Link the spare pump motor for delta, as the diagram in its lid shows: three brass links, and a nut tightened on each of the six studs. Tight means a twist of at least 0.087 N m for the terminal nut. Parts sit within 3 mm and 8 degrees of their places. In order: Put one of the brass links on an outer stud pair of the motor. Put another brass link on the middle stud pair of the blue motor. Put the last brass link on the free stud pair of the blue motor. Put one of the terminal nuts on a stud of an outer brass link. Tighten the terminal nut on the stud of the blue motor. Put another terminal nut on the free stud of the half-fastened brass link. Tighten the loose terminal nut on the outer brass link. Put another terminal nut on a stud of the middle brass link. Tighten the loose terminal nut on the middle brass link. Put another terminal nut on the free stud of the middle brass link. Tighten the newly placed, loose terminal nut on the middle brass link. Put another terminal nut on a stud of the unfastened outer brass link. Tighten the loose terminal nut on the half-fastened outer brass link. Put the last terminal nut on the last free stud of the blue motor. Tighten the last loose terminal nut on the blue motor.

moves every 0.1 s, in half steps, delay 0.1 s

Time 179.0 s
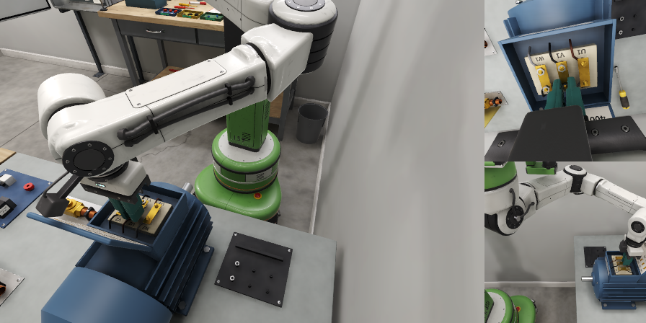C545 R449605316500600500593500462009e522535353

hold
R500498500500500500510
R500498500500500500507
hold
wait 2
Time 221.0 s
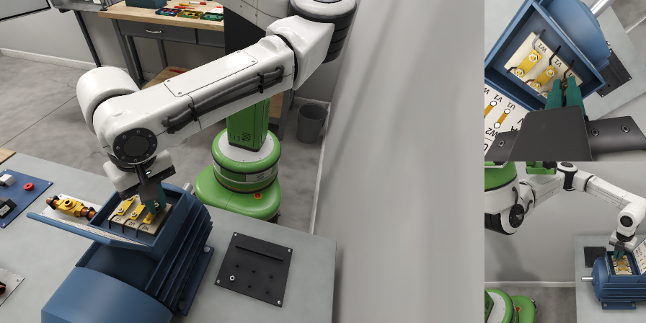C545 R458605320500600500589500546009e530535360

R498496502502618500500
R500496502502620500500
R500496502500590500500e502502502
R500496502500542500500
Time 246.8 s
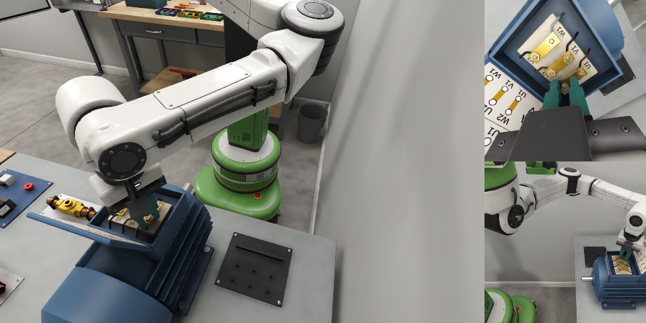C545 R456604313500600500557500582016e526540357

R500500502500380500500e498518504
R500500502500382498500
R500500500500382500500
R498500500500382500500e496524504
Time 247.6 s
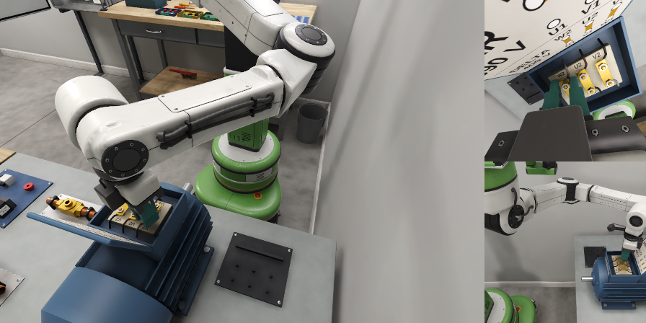C545 R456604313500600500405500532016e524550360

R500500500500382500500
R500500500500382500500e490530507
R498500500500380500500
R498498500500380500500e488530507
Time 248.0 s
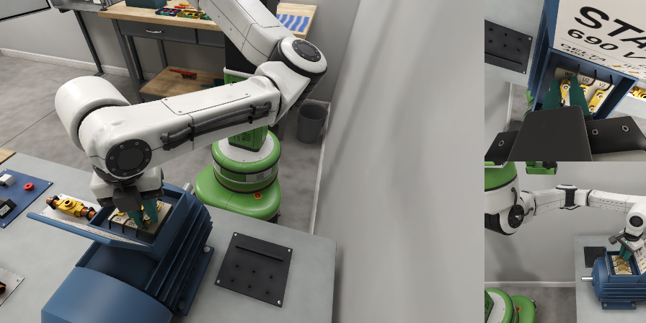C545 R456604313500600500415500448016e523557361

R500500500500382500500
R500500500500382500500e486532509
R500500502500382500500
R500498500500384500500
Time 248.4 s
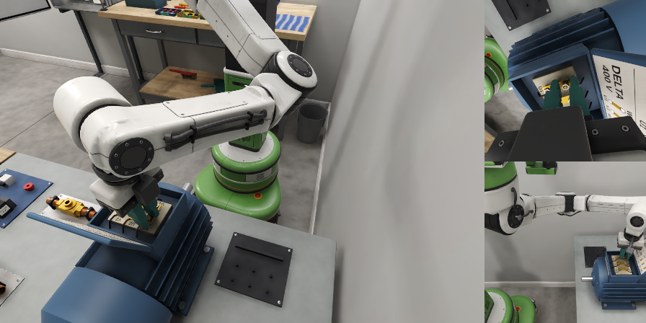C545 R456604313500600500475500403016e519564363

R500500500500420500500e486524505
R500500500500466500500
hold
hold
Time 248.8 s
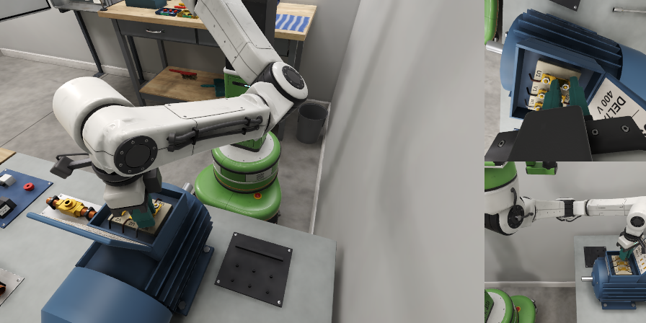C545 R456604313500600500521500402016e518567364

R498500500500502500484
hold
hold
hold
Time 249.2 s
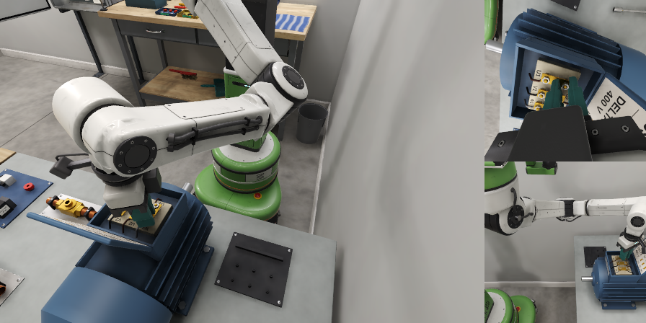C545 R456604313500600500521500402009e518567364

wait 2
R500498500500502500500
R500498500500538500500e525448487
R500498500500586500500e537418478
R502498500500612500500
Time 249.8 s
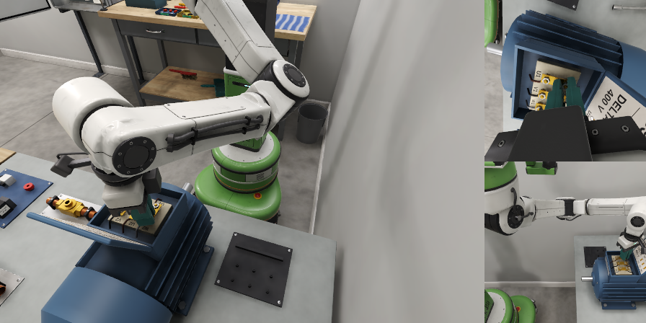C545 R456604313500600500501500400009e522559361

R502498500498618498500e515456489
R500498500498620500500
R500498500500620500500e510464491
R500498500500618500500
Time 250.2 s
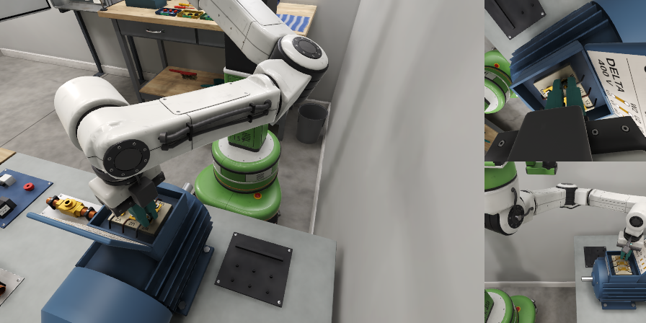C545 R456604314500600500425500434009e524551360

R500498500500618500500
R500498500500618500500e506470494
R500498500500618500500
R500498500500620500500
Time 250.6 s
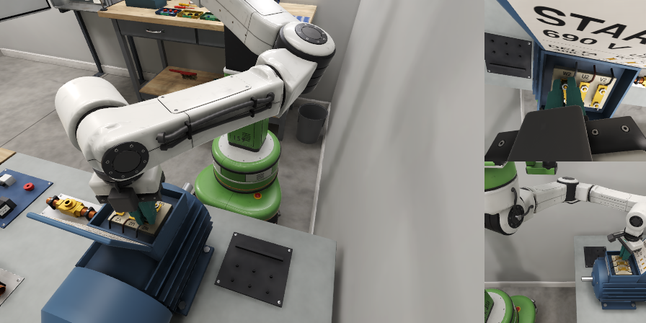C545 R456604314500600500401500515009e525545358

R500498500498620500500
R500498500498616500500
R500498500500614500500
R500498500500616500500
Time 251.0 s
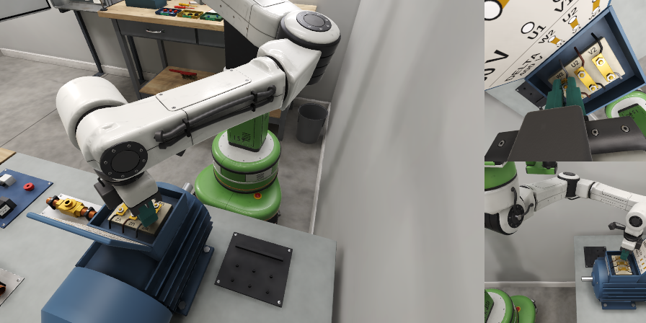C545 R456605314500600500456500590009e526542358

R500498500500618500500
R500498500500618500500e502474494
R500498500500618500500
R500498500500618500500
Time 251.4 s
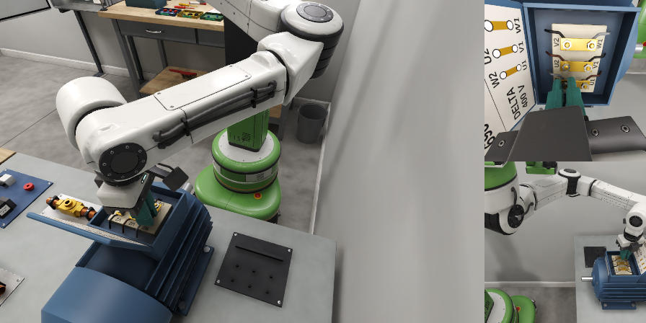C545 R456605313500600500530500595009e526538357

R500498500500620500500
R500498500500620500500e500482496
R500498502500618500500
R500498502500618500500
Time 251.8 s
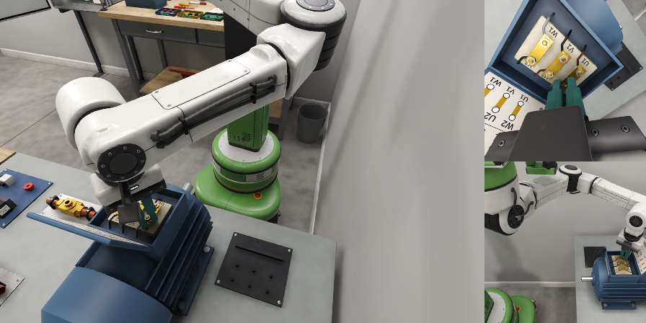C545 R456605313500600500592500538009e526535356

R500498502500618500500
R500496502500584500500
R500496502500538500500
hold
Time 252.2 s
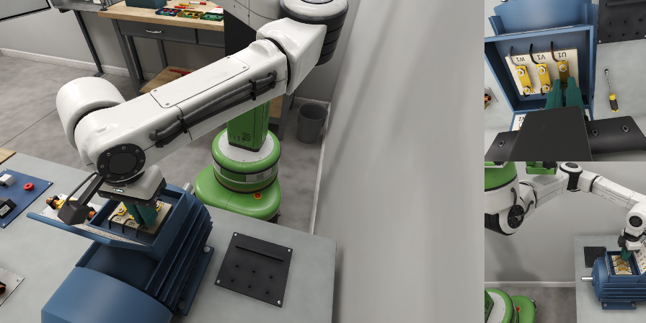C545 R456605313500600500596500471009e526534356

hold
R500496502500498500510
R500496502500498500507
hold
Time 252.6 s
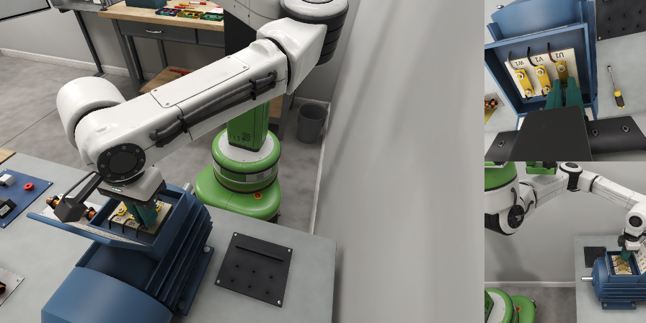C545 R456605313500600500595500469012e526534356

hold
R500500500
R500500500500466500500
R500500500500418500500
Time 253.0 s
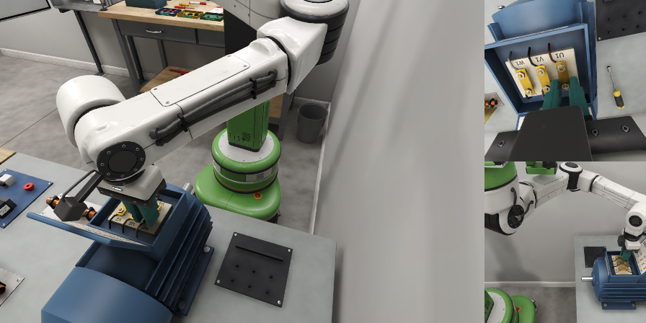C545 R456604313500600500599500487016e526534356

R500500500500390500500
R500500500500382500500e498516502
R500500500500380500500
R500500502500382500500e498514502
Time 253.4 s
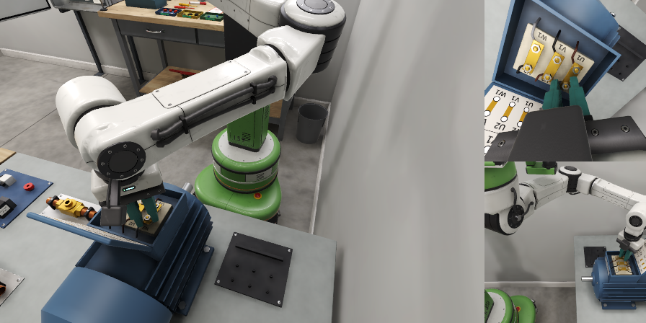C545 R456604313500600500581500558016e526538357

R502500502500382500500
R500498500500382500500
R500498500500380500500e498520504
R500500500500380500500
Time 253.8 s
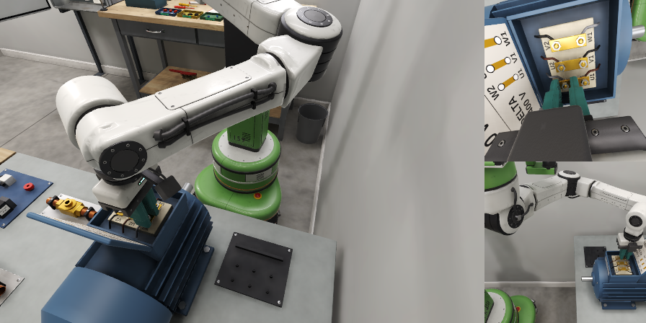C545 R456604313500600500497500600016e526542358

R500500502500382500500
R500500502500382500500e496520504
R500498500500382500500
R500500500500380500500
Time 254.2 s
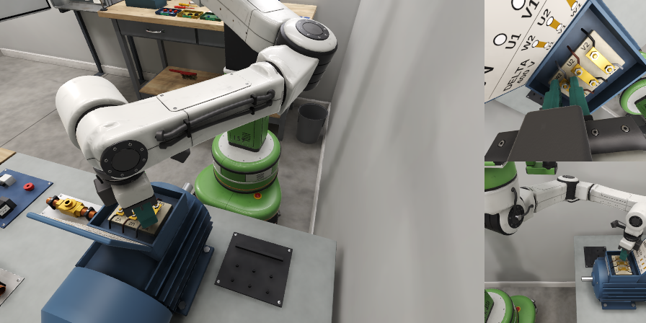C545 R456604313500600500422500562016e525547359

R500500500500380500500e492526504
R498500500500382500500
R498498500500382500500
R500500502500382500500e490532509
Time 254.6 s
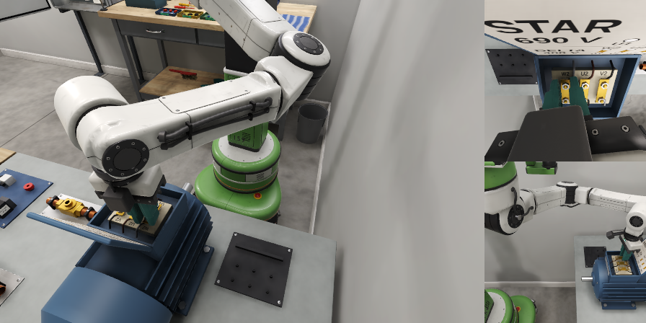C545 R456604313500600500402500480016e523554360

R500500500500382500500
R500500500500380500500e488534509
R500500500500380500500
R500498500500382500500e486532509
